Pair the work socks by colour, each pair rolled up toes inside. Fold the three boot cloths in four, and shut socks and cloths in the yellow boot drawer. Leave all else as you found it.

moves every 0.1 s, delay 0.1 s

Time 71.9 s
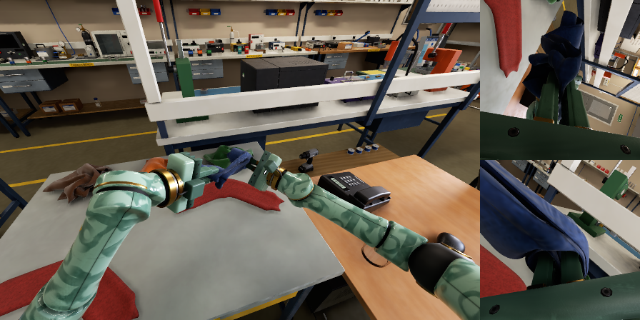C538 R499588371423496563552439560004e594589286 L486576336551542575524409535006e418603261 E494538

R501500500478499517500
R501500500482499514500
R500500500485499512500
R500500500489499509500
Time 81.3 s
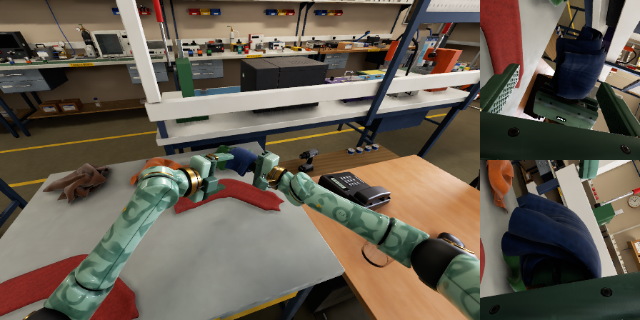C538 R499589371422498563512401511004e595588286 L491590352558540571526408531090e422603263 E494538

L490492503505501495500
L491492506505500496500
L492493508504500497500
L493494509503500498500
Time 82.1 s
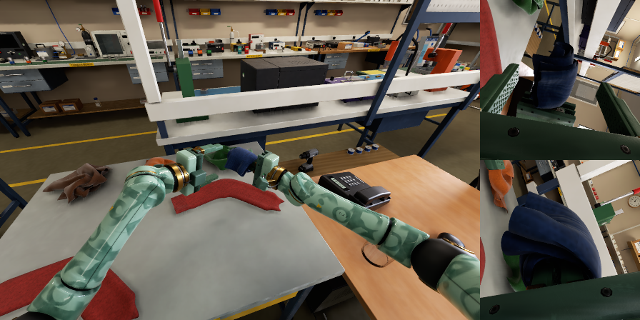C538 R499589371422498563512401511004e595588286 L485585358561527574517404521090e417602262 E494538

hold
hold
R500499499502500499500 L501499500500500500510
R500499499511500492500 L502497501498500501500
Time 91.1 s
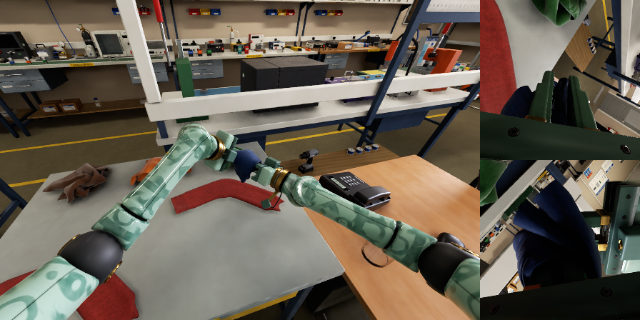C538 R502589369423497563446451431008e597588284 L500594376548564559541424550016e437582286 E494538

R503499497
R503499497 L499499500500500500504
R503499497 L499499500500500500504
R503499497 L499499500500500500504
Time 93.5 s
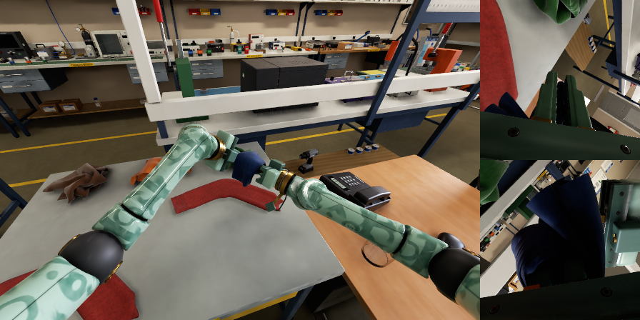C538 R505589366423497563446451431008e600588282 L501594376549565559541424550009e437582286 E494538

hold
hold
hold
hold
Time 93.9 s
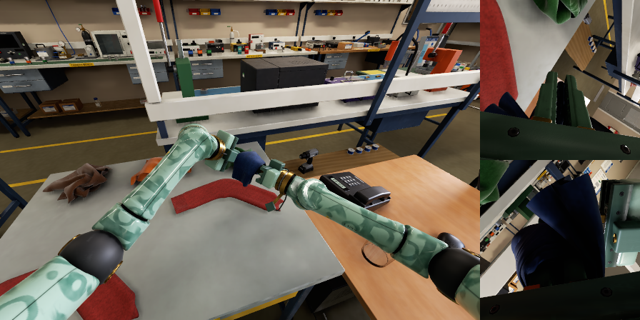C538 R505589366423497563446451431008e600588282 L501594376549565559541424550009e437582286 E494538

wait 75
R499500501
R497500503
R496499503
R496499503501500499500
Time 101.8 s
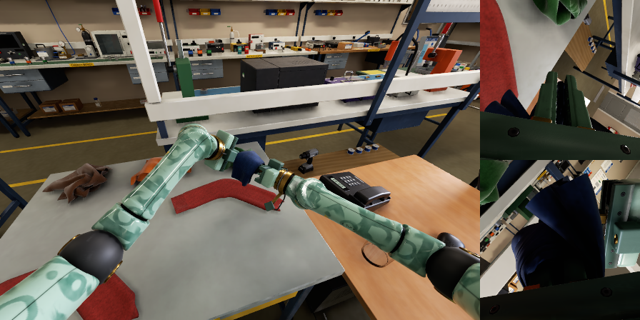C538 R504589367423497563446451431008e599588283 L500594376549565559541424550009e437582286 E494538

R497499502505500495500
R498499501511500491500
R499499500514501489500
R499500500514501489500
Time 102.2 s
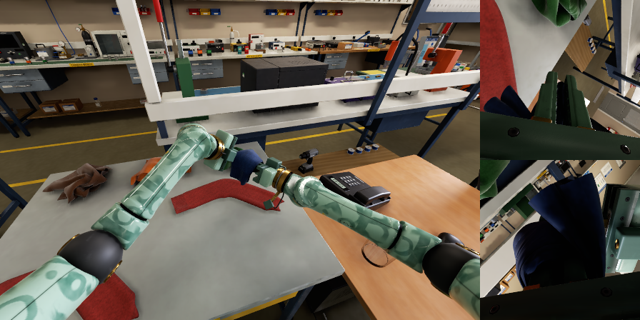C538 R503589368422497563443461428008e598588284 L500594376549565559541424550009e436582286 E494538

R499499500514500489500
R500499500514500489500
R500499500514501488500
R499499500514501488500
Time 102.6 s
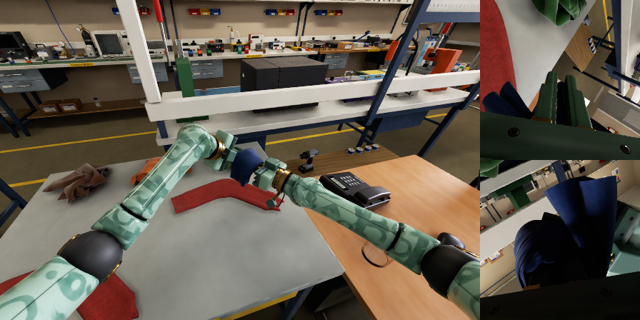C538 R503589368422497563438487423008e598589284 L500594376549564559541424550009e436582286 E494538

R499499499514500489500
R500499499514500489500 L500500499500500500500
R500499500514501489500 L500500499500500500504
R499499500514501489500
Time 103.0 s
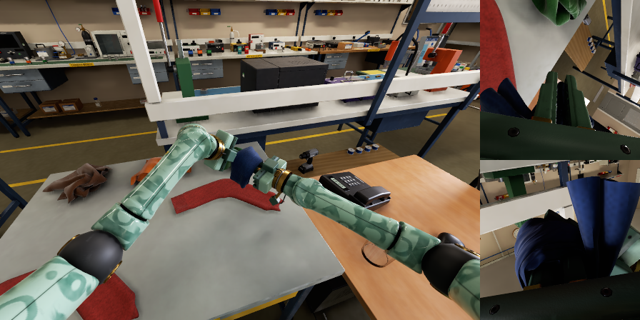C538 R503589368422497563437514423008e598588284 L500594376549564559541423550009e436582286 E494538

R500499500514500489500
R500499499514500488500
R500499499514501489500
R500498499514501489500
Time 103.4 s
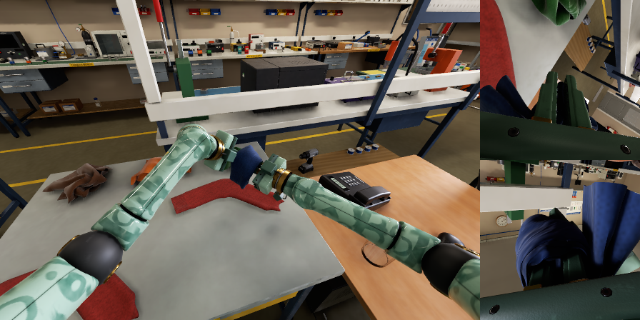C538 R503590368422498563442543431008e599587285 L500594376549564559540423550008e436582286 E494538

R499498499514500488500
R499498499513500489500
R500499499508500494500
R500499499503500498500
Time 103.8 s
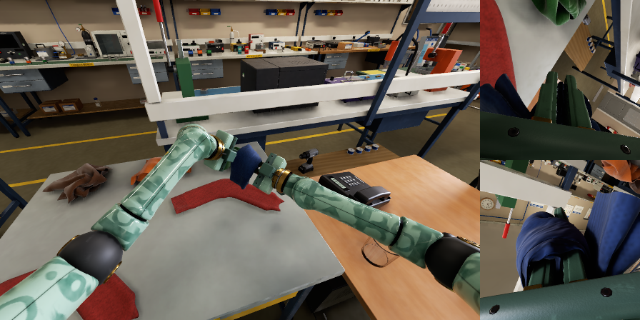C538 R503590368422498563450563441008e599585286 L500594376549564559540423550008e436582286 E494538

hold
R499498499
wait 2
R501499498
R502499497
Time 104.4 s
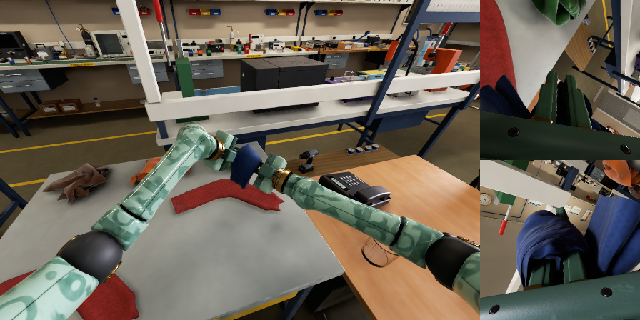C538 R503589368422498563451565442008e600585286 L500594376549564559541423550008e436582286 E494538

R503499496
R504499496
R504499495e506495499
R504499495e506495499
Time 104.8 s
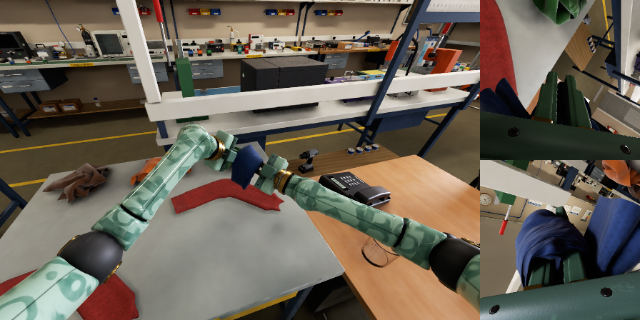C538 R504590367422498563451565442008e601584285 L500594376549564559541423550008e436582286 E494538

R504499496e505498498
R504500496e505500497
R504499496e505500497
R504499496500500500497e504500497
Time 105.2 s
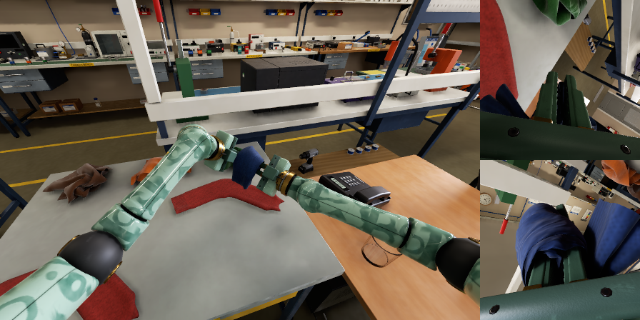C538 R505590366422497563451565442009e603583284 L500595376549564559541423550008e436582286 E494538

R502499497
hold
R500499499500500500505
hold
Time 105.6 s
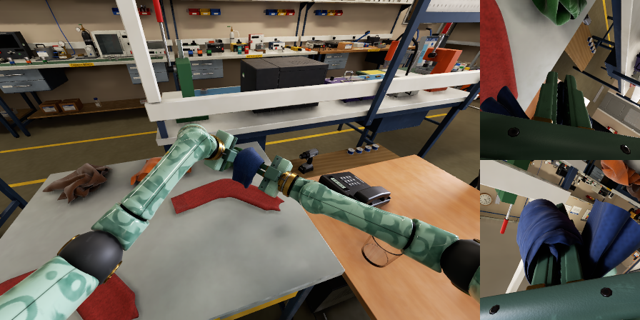C538 R506590365422498563451565442005e604583284 L500594376549564559541423550008e436582286 E494538

hold
R500499499500500500497
hold
hold
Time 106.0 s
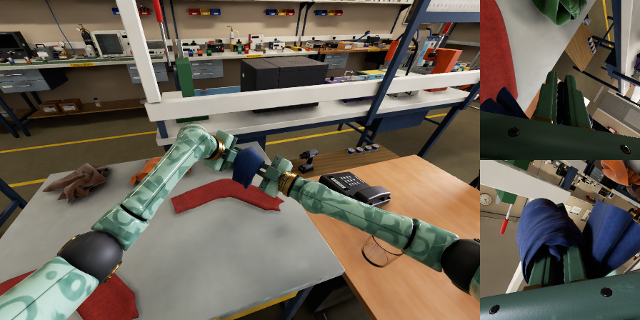C538 R506589365422498563451565442008e604583284 L500594376549564559541423550008e436582286 E494538

R500499499500500500504
hold
hold
hold
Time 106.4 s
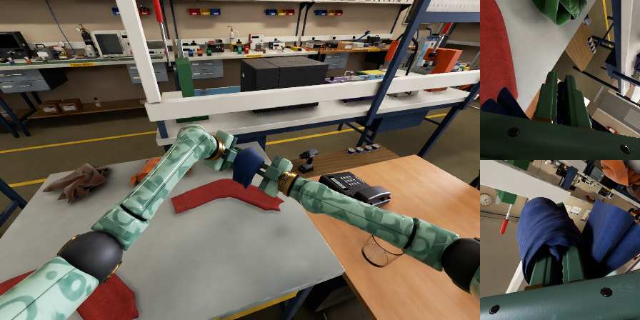C538 R506589365422498563451565442007e604583284 L500594376549564559541423550008e436582286 E494538

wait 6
R500499499501500500497
hold
hold
hold
hold
R500499499500500500506
hold
